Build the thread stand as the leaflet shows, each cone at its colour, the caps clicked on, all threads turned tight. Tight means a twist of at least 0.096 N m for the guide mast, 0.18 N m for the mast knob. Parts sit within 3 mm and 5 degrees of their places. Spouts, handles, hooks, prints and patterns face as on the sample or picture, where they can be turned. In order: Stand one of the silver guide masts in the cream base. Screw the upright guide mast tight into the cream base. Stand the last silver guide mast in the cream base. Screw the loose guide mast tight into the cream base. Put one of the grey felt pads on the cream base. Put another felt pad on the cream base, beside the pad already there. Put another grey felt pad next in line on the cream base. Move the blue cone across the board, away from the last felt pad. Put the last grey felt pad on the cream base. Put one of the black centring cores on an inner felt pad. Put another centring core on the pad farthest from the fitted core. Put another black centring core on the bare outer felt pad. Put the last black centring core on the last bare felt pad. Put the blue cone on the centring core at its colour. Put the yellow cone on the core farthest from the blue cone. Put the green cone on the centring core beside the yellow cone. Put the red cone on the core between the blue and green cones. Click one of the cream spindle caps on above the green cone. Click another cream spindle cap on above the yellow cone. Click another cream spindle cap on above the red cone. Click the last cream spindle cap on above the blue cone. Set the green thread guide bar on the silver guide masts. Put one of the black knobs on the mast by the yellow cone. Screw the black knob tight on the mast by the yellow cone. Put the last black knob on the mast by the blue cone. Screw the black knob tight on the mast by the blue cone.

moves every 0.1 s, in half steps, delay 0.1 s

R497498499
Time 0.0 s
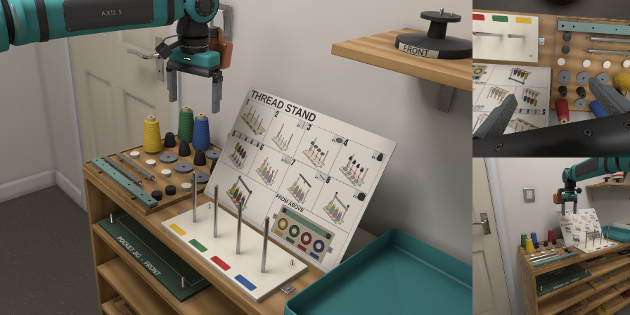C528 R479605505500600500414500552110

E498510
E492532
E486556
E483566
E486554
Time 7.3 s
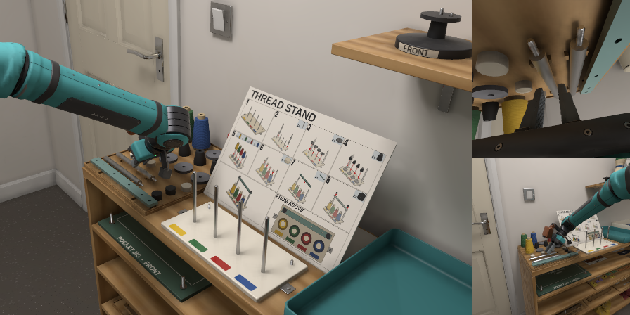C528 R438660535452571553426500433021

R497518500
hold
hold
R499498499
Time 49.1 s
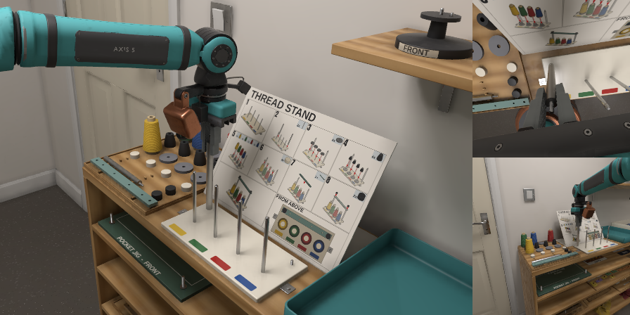C528 R490627490500600500571500430015

hold
R497498500500502500514
hold
hold
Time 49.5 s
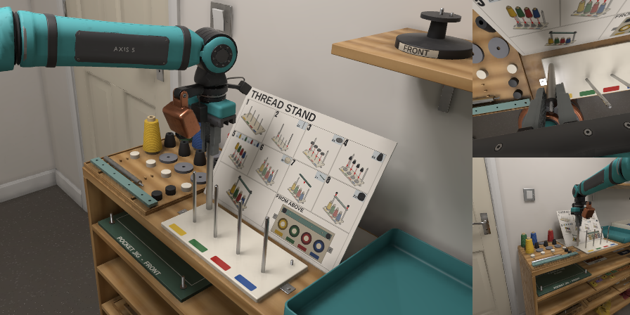C528 R490627490500600500570500428027

hold
R497496497
R497488497500498500500
R496478499500496500500
R497454500500488500500
R497430500499478501500
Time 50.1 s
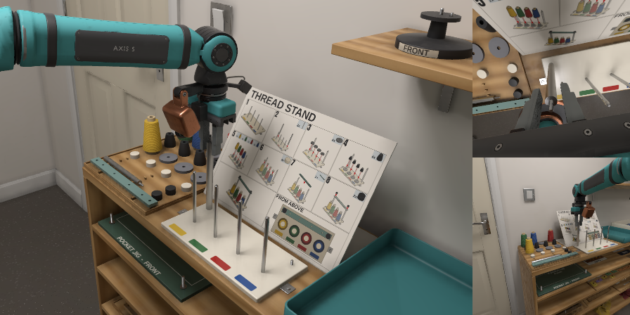C528 R489625489500600500570500429029

R493414501496460504500
R487412504491444505478
R475436510489426506500
R464468514486412504500
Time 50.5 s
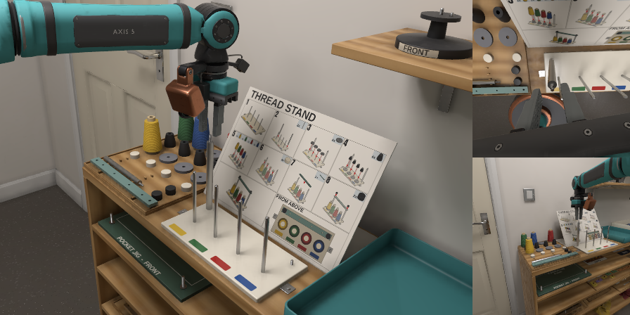C528 R489613490498600497583500445029

R452504520484400504500
R445526524482394502500
R442538525482392499500
R440544525482390496500
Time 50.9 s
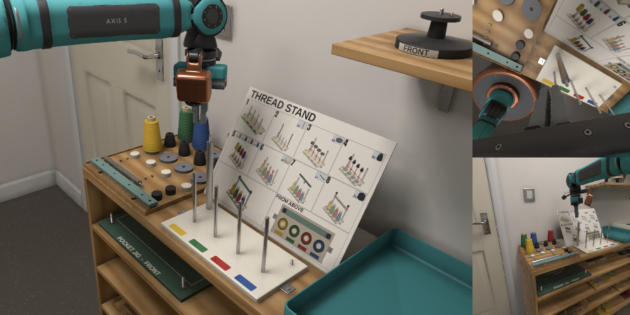C528 R482611493500599487600500499005

R440544523483390491500
R440542522485390489500
R440540523487390486500
R445540523488390486500
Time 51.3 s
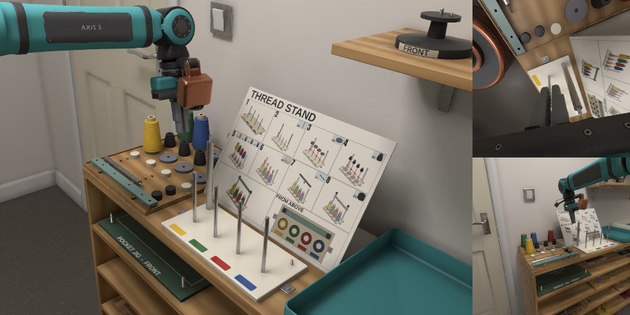C528 R472619497515597481579500561005

R447538522491390484500
R449538521493392483500
R448536521498390481500
R448538521501390481500
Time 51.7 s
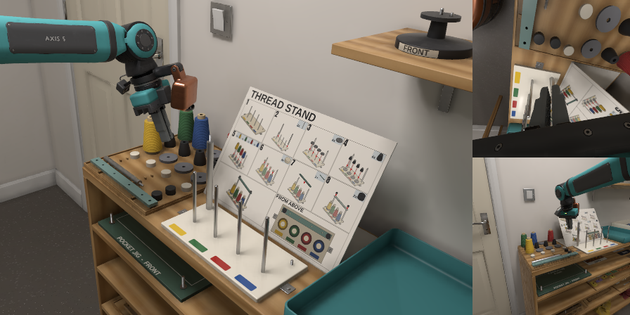C528 R463626502534594491524501597005

R449536520507392483500
R452536520507398485500
R456532517510404486500
R461530516512412488500
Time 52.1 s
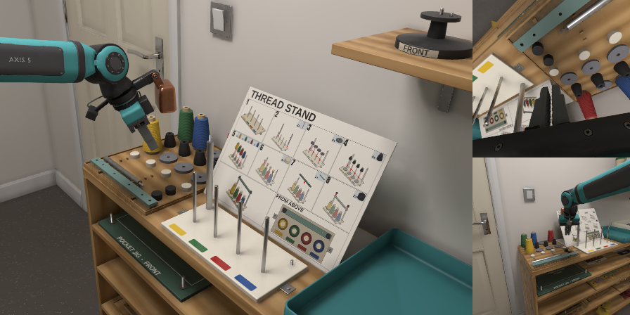C528 R454633505541590517460500592005

R463526515514418490500
R466526513512422492500
R467524515513424493500
R466526515514424495500
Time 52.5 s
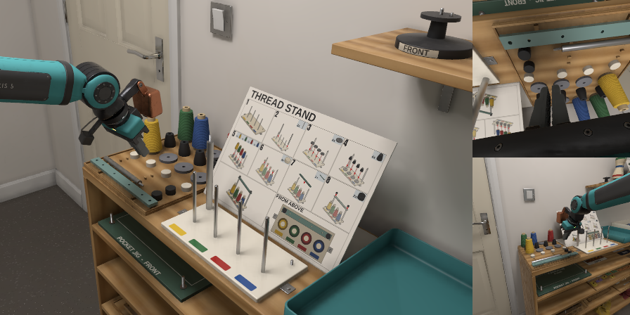C528 R447639508531585542420500560005

R465528516514422496500
R463528516514418496500
R461532516515412500500
R458538517516402501500
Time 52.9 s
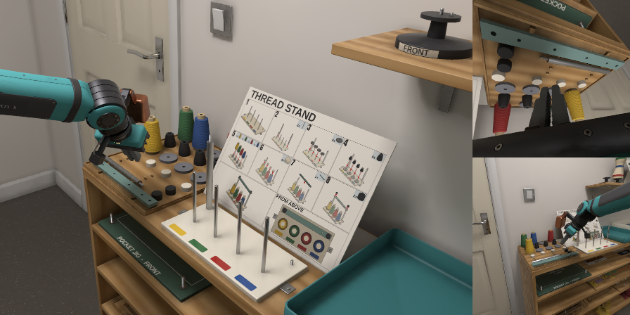C528 R441644511510581558401500517005

R455542518518398505500
R456540517517400506500
R461536514514412508500
R469526511510434507500
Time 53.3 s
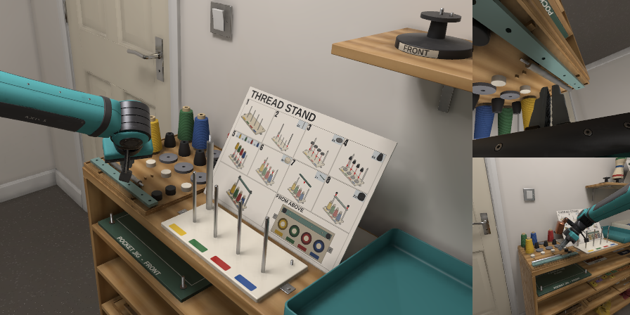C528 R434651515474575561408500460005

R480516506506456506500
hold
hold
hold
